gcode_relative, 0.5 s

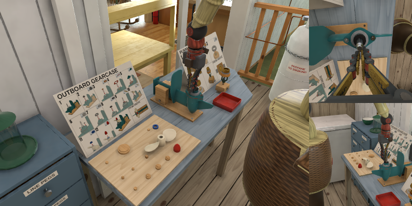R 571 5 189, -1 0 -100, -98 -21 1, 2. Base. Camera -74 652 764, 67 -45 -60, -56 -83 0

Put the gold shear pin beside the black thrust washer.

G91 G1 X0.7 Y-5.6 Z0.2 A0.0 B0.0 C0.0 S0.0
